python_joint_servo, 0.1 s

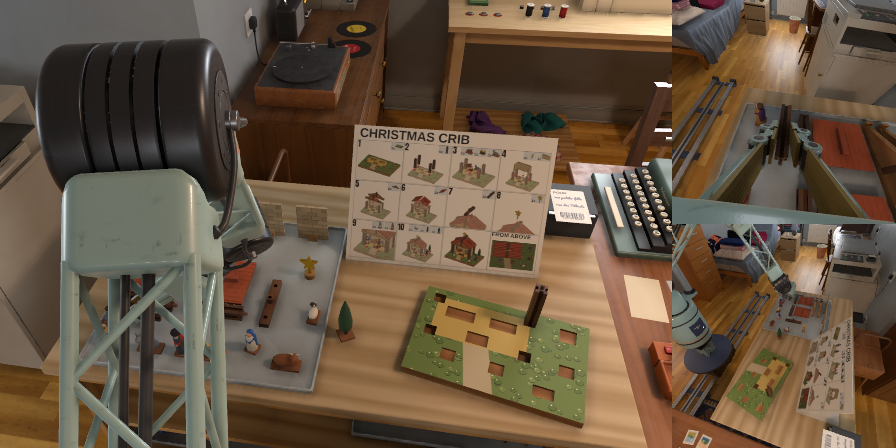R joints -13 45 102 71 47 45, 793 417 63, 0 71 -71, 100 0 0, 21. Torso joints 17. Base. Camera 184 -90 888, 73 13 -67, 16 -99 -2
arm.servo_j([-0.229, 0.784, 1.789, 1.232, 0.819, 0.794])
arm.gripper.move(0.021)
torso.move(0.017)
base.move(0.000, 0.000, 0.000)

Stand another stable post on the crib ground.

arm.servo_j([-0.227, 0.781, 1.787, 1.229, 0.826, 0.797])
arm.gripper.move(0.000)
